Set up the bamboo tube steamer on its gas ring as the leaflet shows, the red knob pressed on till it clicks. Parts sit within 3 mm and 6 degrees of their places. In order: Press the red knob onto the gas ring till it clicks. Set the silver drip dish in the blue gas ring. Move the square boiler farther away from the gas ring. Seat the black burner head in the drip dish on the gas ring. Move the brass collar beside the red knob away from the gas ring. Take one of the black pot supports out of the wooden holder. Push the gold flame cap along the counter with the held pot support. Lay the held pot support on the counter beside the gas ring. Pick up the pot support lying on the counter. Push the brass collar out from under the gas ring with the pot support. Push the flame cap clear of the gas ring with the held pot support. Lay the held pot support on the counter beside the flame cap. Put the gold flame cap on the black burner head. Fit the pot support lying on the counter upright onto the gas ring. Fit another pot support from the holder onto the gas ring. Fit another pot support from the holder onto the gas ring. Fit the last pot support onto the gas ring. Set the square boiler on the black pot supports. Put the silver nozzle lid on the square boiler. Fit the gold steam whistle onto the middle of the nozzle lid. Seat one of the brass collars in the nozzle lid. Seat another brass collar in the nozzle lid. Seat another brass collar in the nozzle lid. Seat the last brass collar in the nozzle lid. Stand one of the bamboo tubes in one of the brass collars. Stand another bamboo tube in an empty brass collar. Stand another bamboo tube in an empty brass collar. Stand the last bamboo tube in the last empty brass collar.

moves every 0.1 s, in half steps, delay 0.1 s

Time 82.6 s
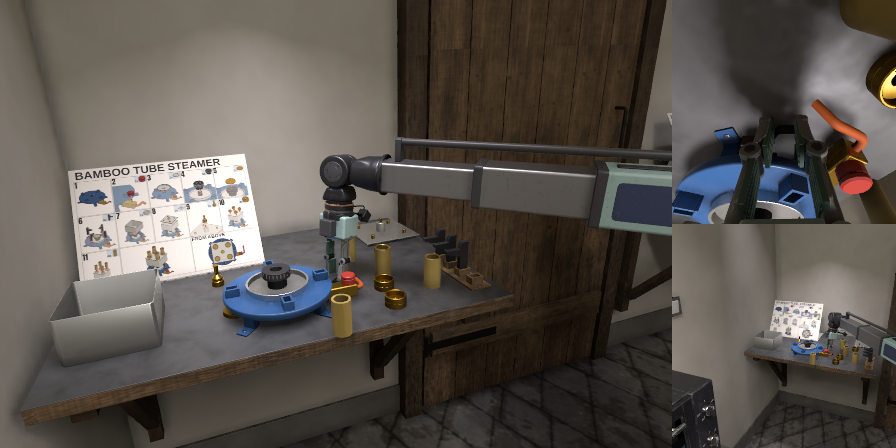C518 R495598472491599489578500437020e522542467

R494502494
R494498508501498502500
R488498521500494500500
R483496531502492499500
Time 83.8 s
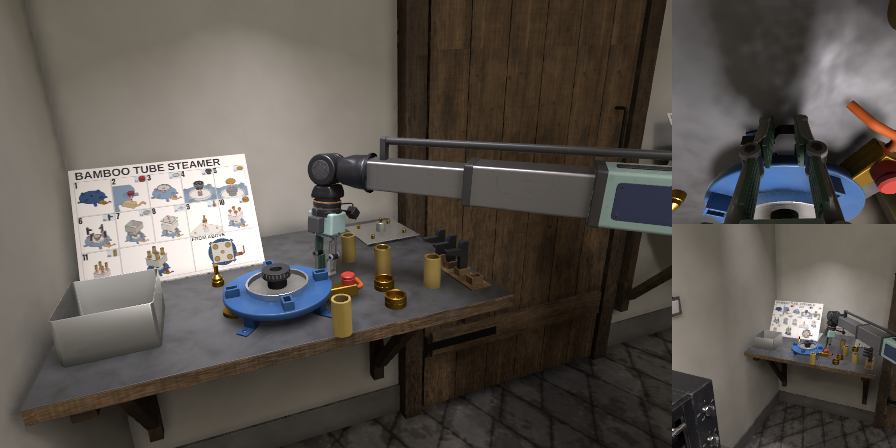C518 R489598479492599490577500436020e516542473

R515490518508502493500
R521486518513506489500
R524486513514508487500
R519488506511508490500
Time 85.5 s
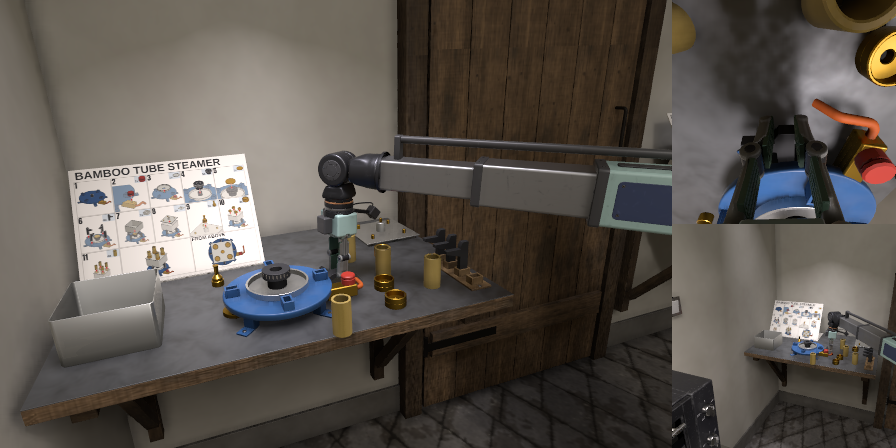C518 R496597476494600496554500416020e522541467

R494502494
R496502493497504503500
R492502488498510505500
R485504488496514506500
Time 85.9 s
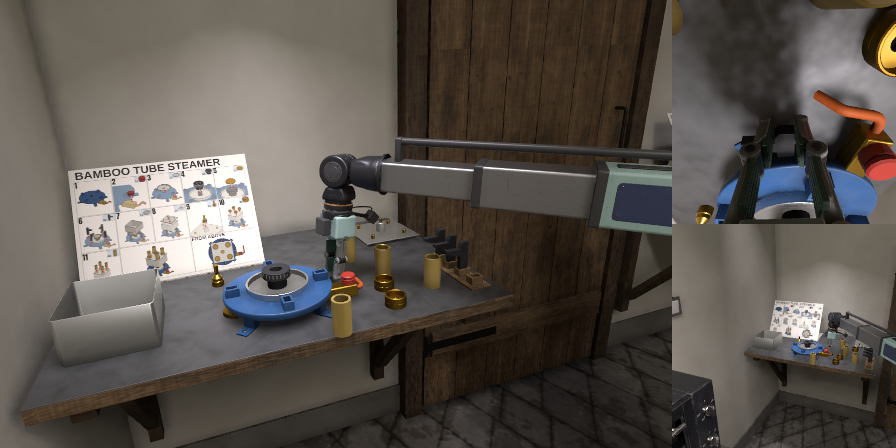C518 R494598474489599493553500415020e523542467

R482504489496514508500
R480504496498512505500
R480502503498508505500
R485500505
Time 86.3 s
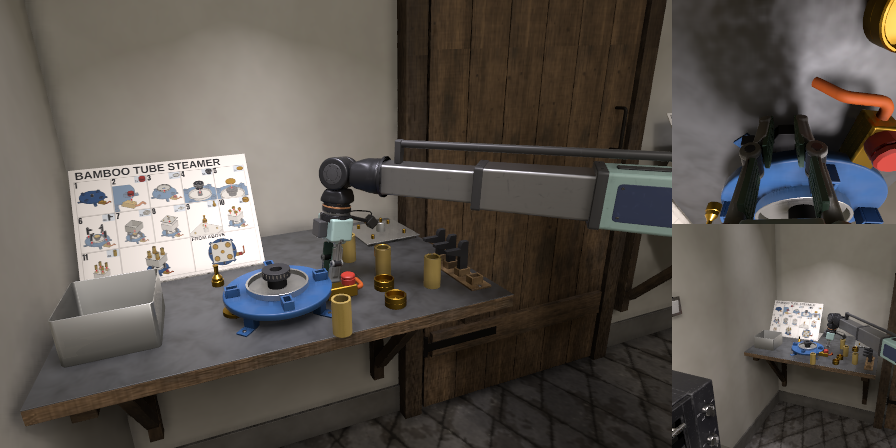C518 R492599473486599492547500412020e522543466

R496498506
R514496510503502497500
R531492515506502492500
R543486521509500482500
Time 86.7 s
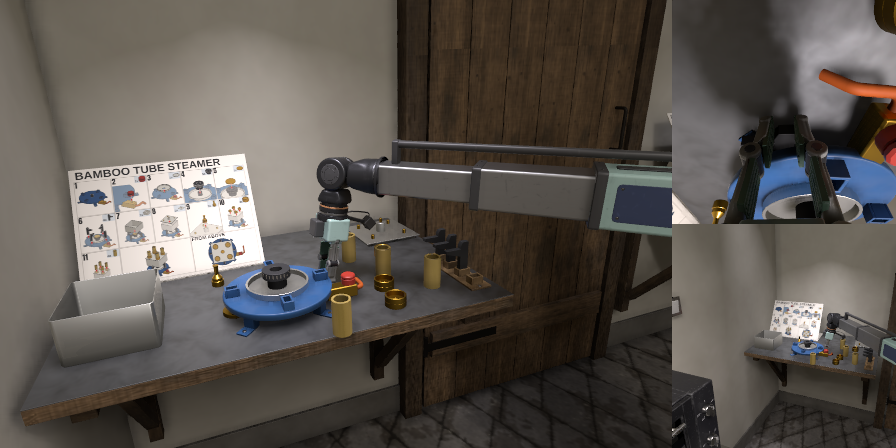C518 R491599474486599493545500411020e522543467

R546480522511500477500
R541476520516500471500
R533476516515500469500
R531480517512500475500
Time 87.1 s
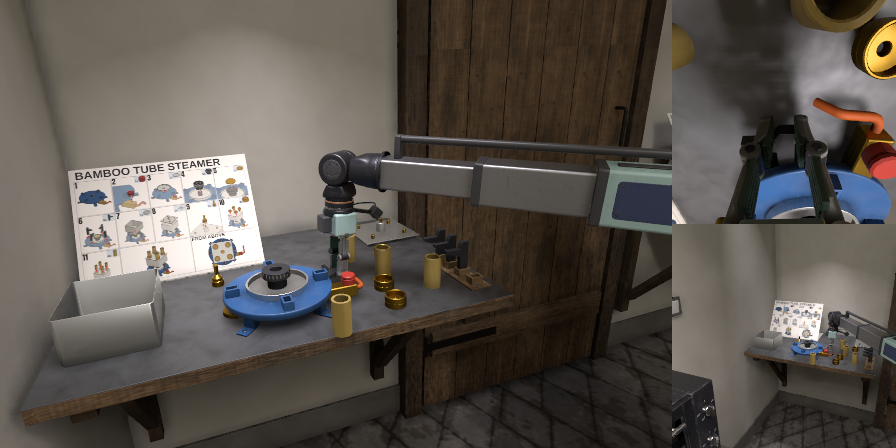C518 R498596477497600499545500411020e522540467

R534486518508500480500
R536492519505500490500
R533496516
R520498510
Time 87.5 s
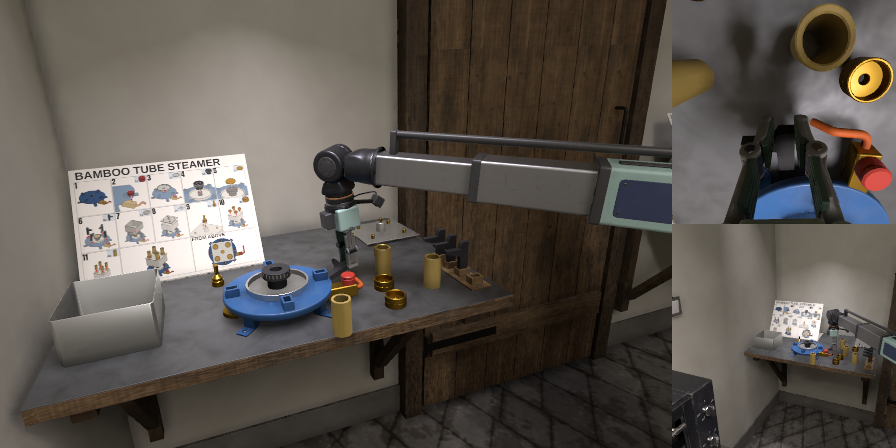C518 R504593481510599505545500411020e521538467

hold
hold
hold
R500480500
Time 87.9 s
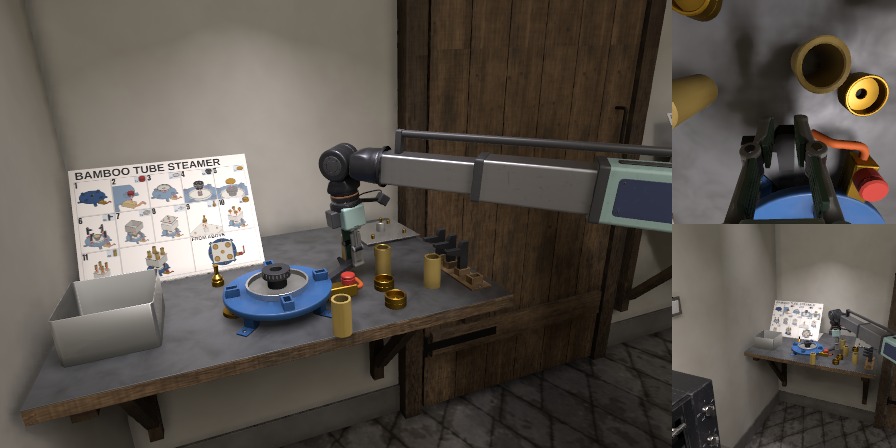C518 R506593482511599505545500411020e522538467

R500456500500498500500
R492426503500492500500
R484408503501482497500
R470406506501470497500
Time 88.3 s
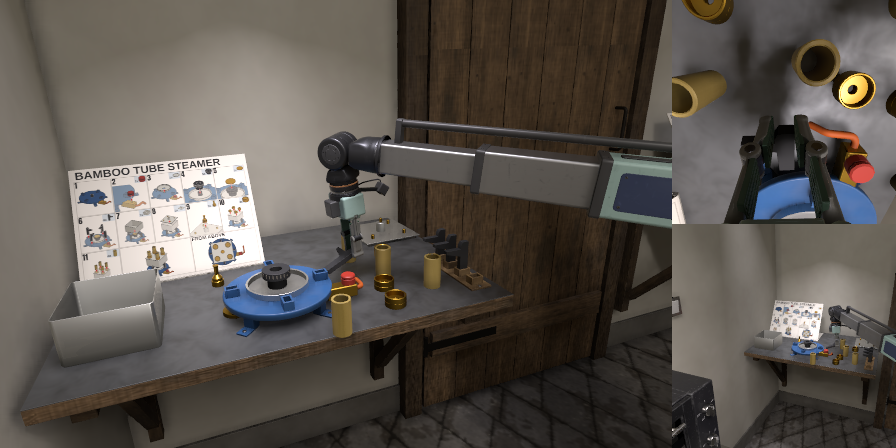C518 R505583482511599506549500413020e521529468

R460416507503462497500
R449436511503456497500
R441452512503454497500
R435468514503454497500
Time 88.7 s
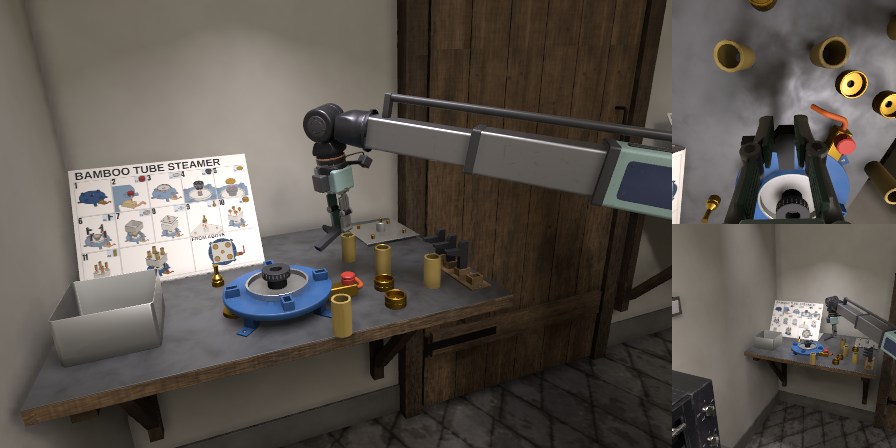C518 R497571484511599510569500427020e513518467

R433480515503454497500
R432490513504454499500
R432496513504454499500
R435502514504454499500
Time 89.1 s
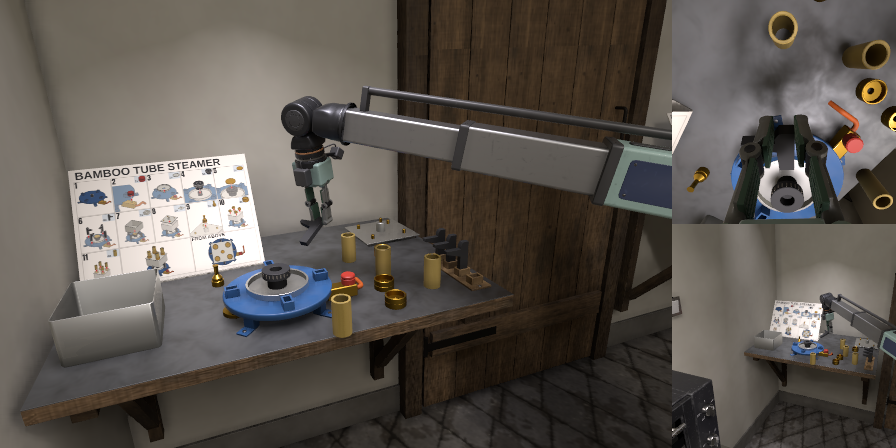C518 R487568486509599514584500446020e505516468

R437504513504454499500
R439504513502454499500
R437504513503454501500
R437504513504454501500
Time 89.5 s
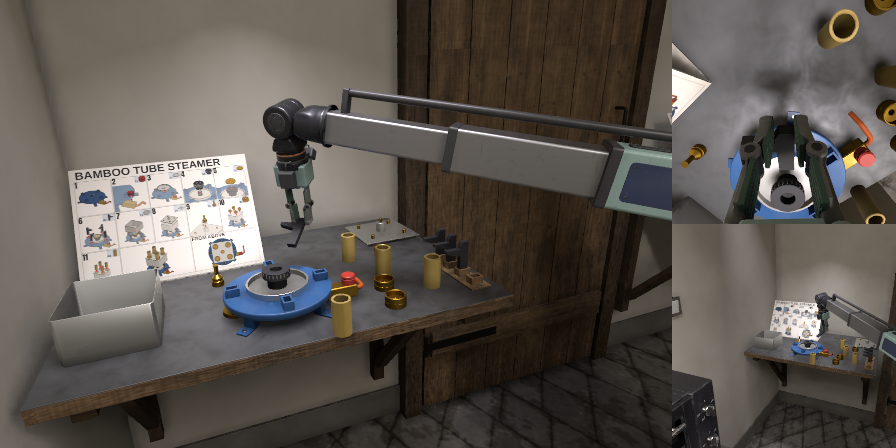C518 R474569488505598519597500475020e494517468

R436506511504454501500
R436506511504454501500
R434506512504454501500
R435506514504454501500
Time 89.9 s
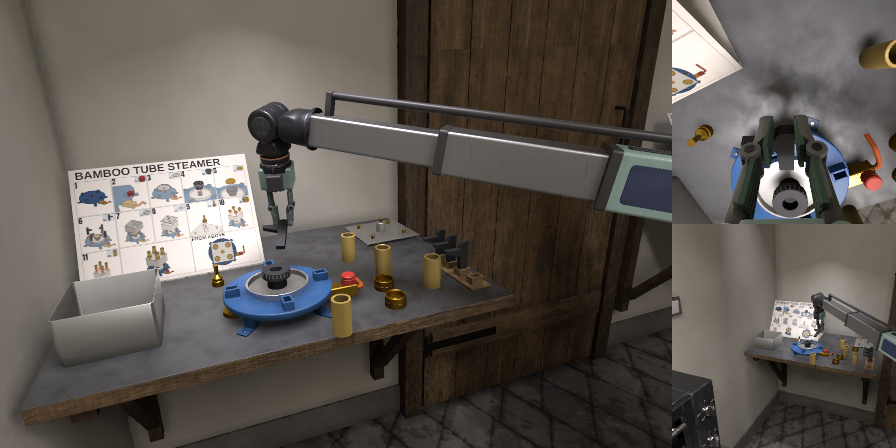C518 R465570490500598522600500499020e488518468

R432510513504454501500
R432516513504454501500
R431526513503454501500
R432538513503454503500
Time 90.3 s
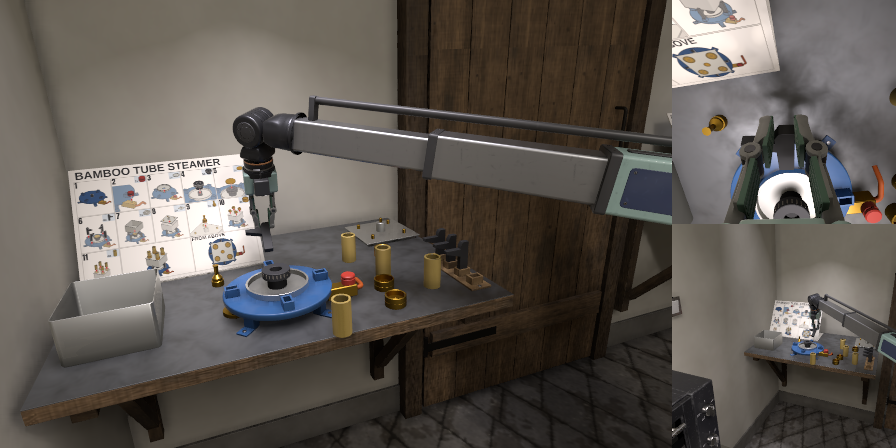C518 R453572493494597524596500527020e480520470

R439552513503456503500
R453564510503462503500
R465566508503472501500
R480558505500482500500
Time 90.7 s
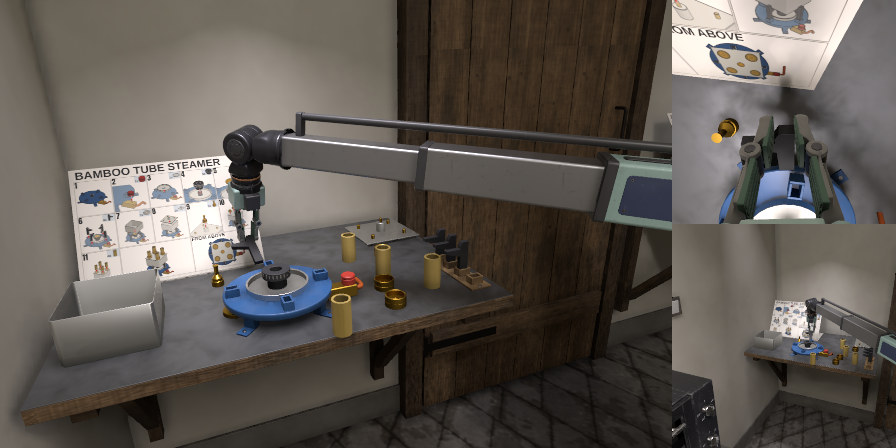C518 R442583495486596523586500552020e473530472

R490546501500492500500
R497526499
hold
hold
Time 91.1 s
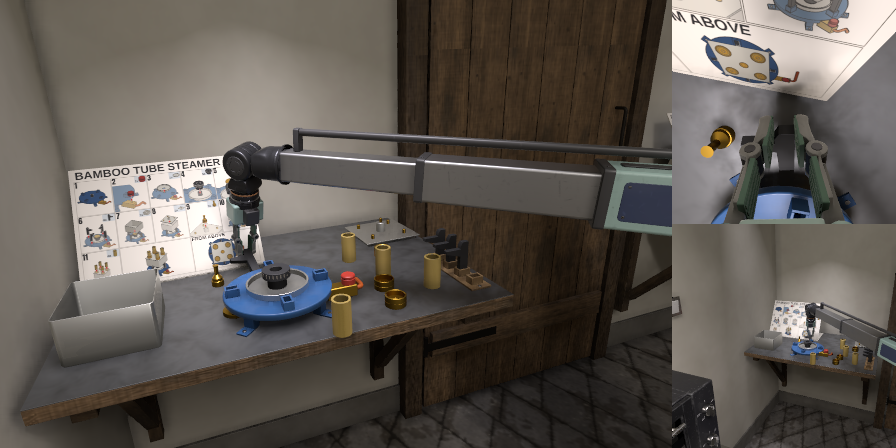C518 R441590495485596523584500555020e472536473

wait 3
R500504500
R501508497
R511508483
R521504469497500499500
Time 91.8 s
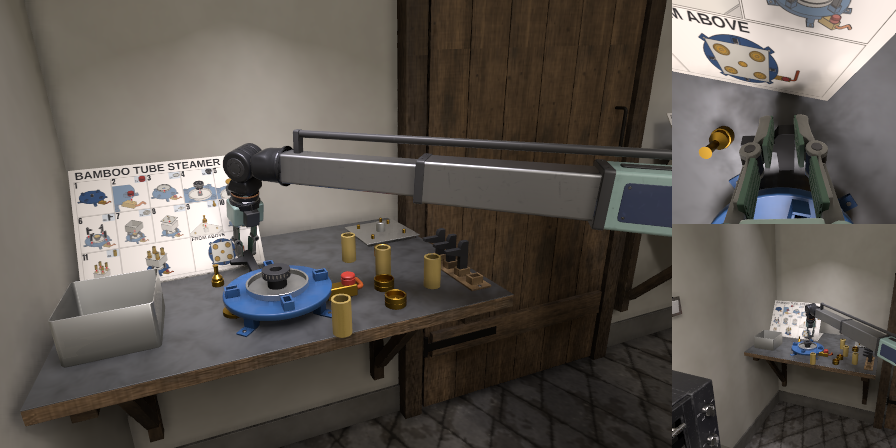C518 R441590495485596522584500555020e472537473

R524504464489500493500
R518510473480500486500
R512518479470500481500
R512522481467500478500
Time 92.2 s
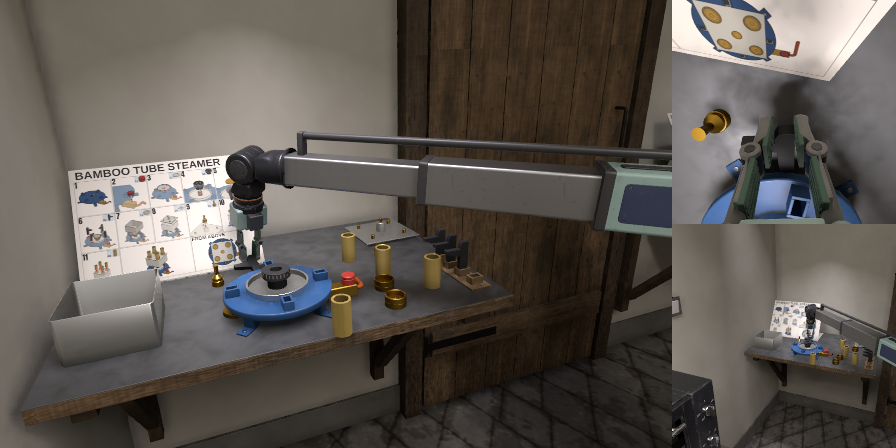C518 R444592490489598518584500555020e474537470

R514522478468500481500
R517518475473500484500
R516514473478500486500
R518512473483500489500
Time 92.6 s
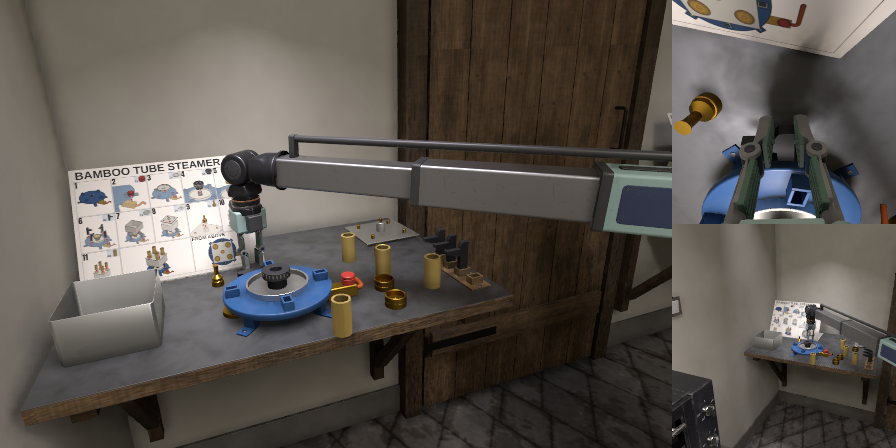C518 R446596486500600500584500554020e469539477

R516510473486500490500
R517508475489500493500
R511504483
hold
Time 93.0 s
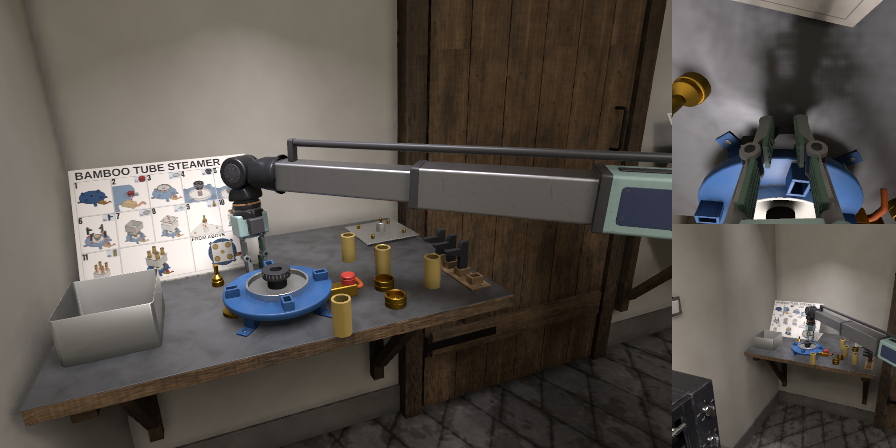C518 R449598482506599491584500554020e469542477

R504498505
R503496514503500501500
R504496518
R503496516503498501500
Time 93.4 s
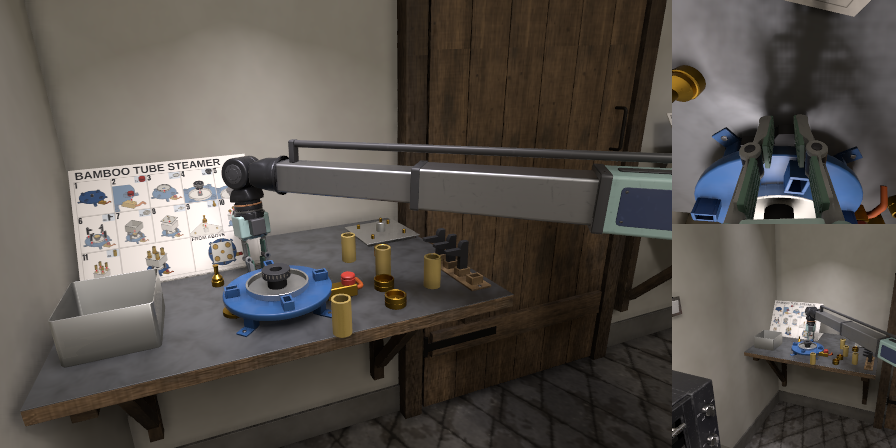C518 R450598482506599490584500554020e470542478

hold
R501498510503496501500
R497494516507496502500
R489490525513496506500
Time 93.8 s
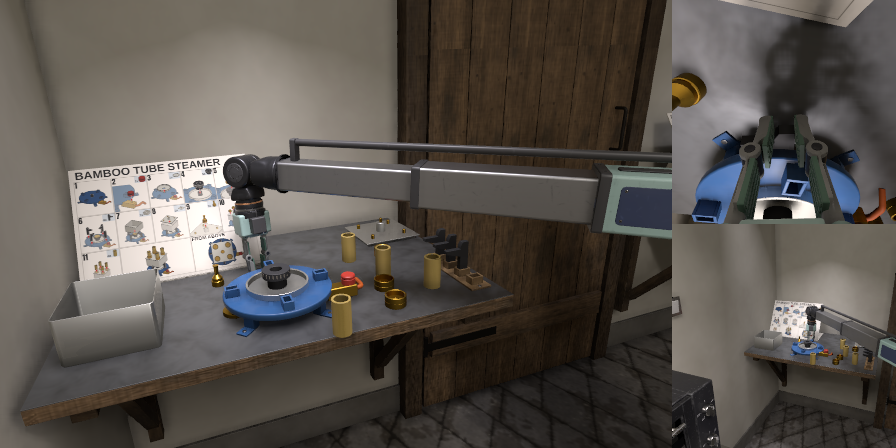C518 R450597483505599491584501554020e470541479

R486484532521496512500
R483480531524496515500
hold
R492494503503498503500
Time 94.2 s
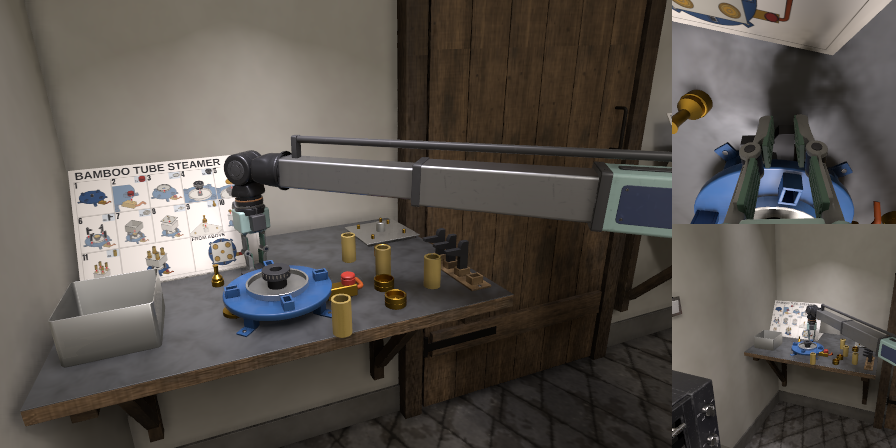C518 R447595488498600502583500555020e471539477

R503506490492500494500
R509512482483500489500
R512512481483500489500
R512508481487500492500
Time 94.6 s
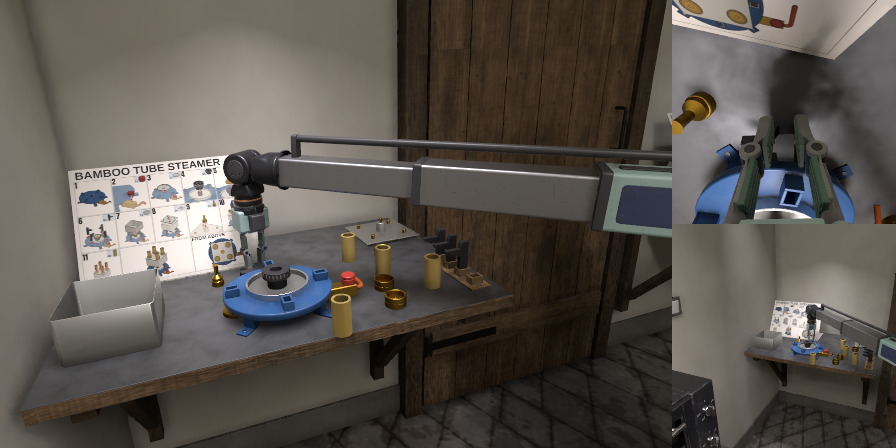C518 R448596487501600498583500556020e470540478

R509504489492500494500
R506502494
R509502497497498497500
R515502499497498497500
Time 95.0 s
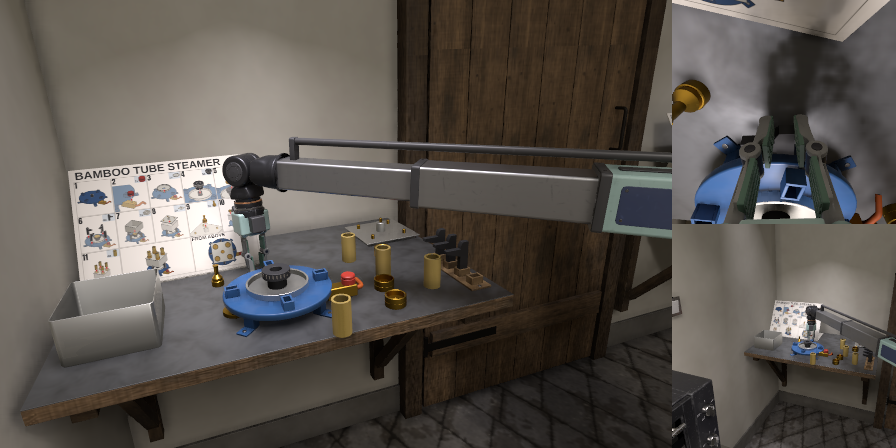C518 R449597485504600493583500555020e470541478

R516500503
R516498509499500498500
R514498510
hold
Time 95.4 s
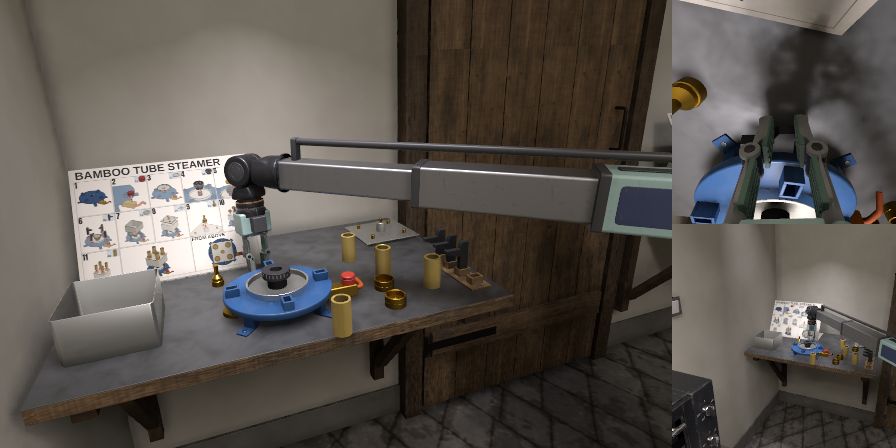C518 R450597484504600492584501554020e471541479

hold
hold
hold
R506500506504494499500
R501496515509494501500
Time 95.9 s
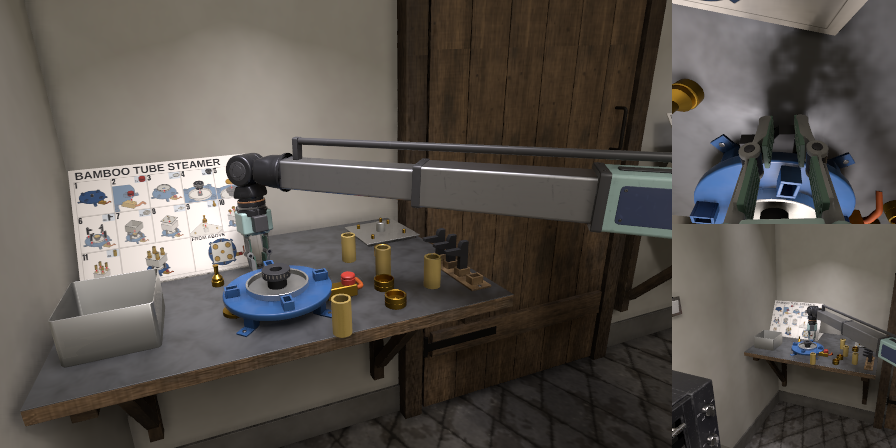C518 R450597485504600491585501553020e471541480

R496490525515494506500
R490482531524496513500
R486476532532496519500
R488472525535498522500
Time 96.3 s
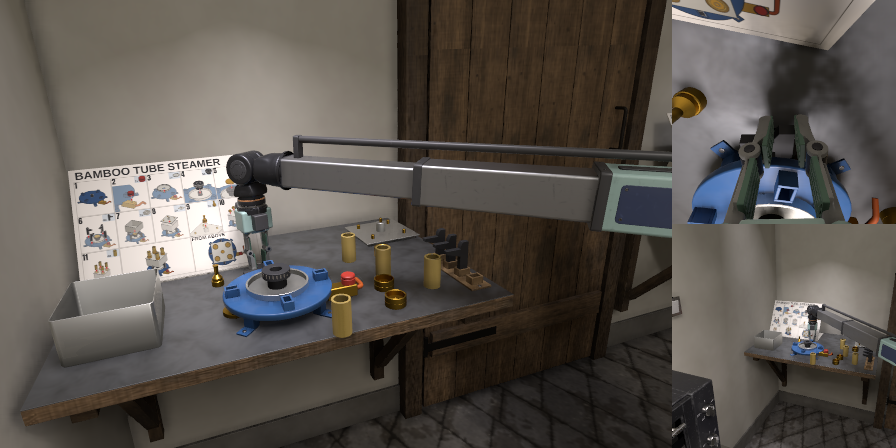C518 R449596488500600498584501554020e472539479

R490472520535498522500
R501478521527496518500
R513486525519492512500
R534494526509486507500
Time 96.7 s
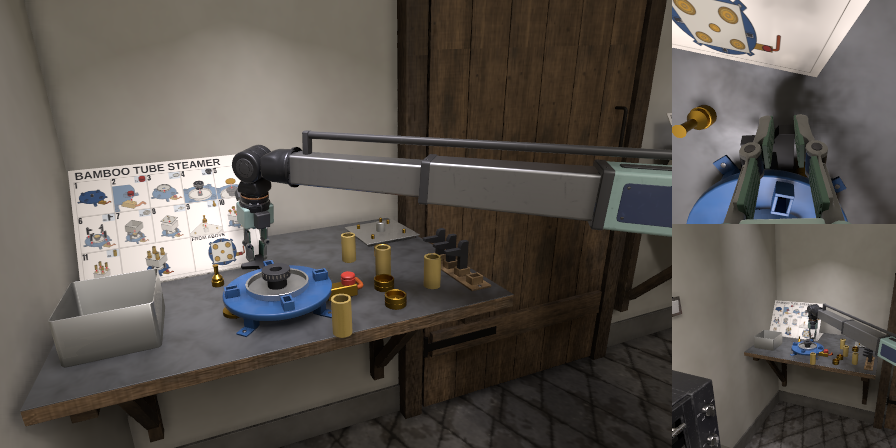C518 R448591492487597519583500556020e479537472

R553496524503484503500
R562498515501482502500
R561498506500484500500
R546502499497490497500
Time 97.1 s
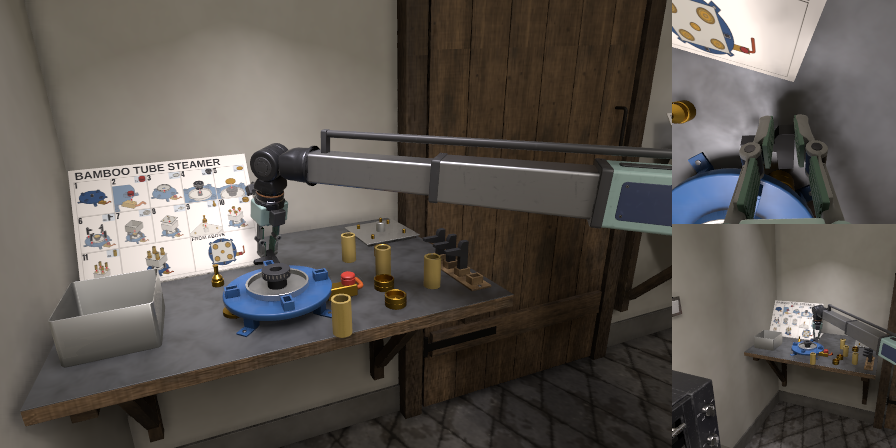C518 R457591496483596520577500564020e491537474

R529504492494496494500
R514508491487500487500
R506512492482500485500
R504512494482500485500
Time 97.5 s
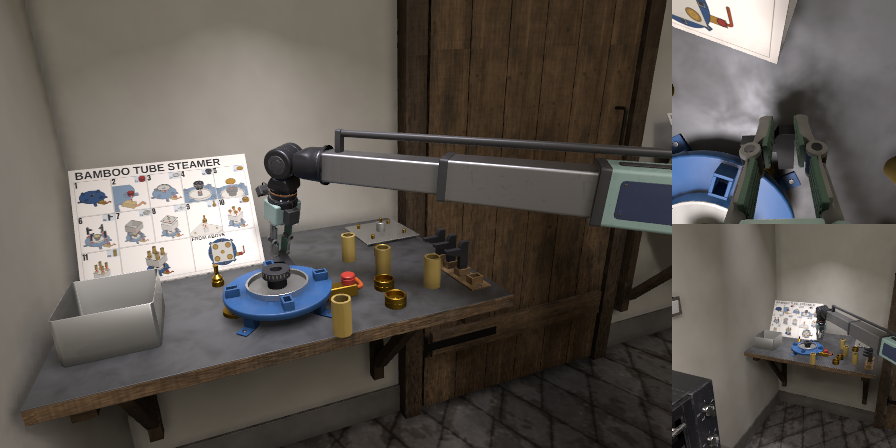C518 R462592495486598516575500566020e491537476

R503510497485500488500
R503504497
R501502497496500495500
R499502496496498495500
